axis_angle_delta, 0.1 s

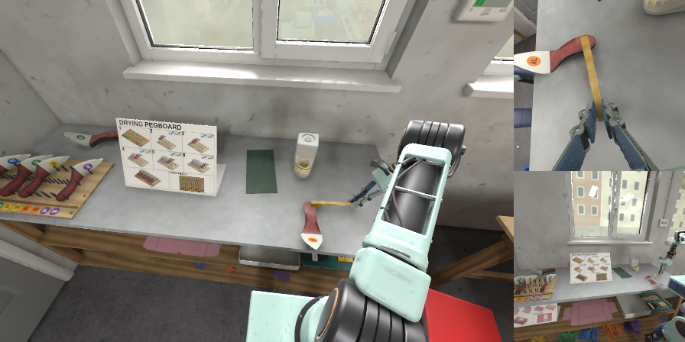R 497 -203 42, -19 54 -82, 98 4 -21, 13. Base. Head 6 49. Camera -2 141 763, 66 7 -75, 10 -99 0

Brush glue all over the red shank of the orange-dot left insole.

position: 0.0 2.9 0.1; rotation: -0.68 0.05 0.73 0.8; gripper: 0.9
base: 0.0 0.0 0.0
head: -0.2 -0.1
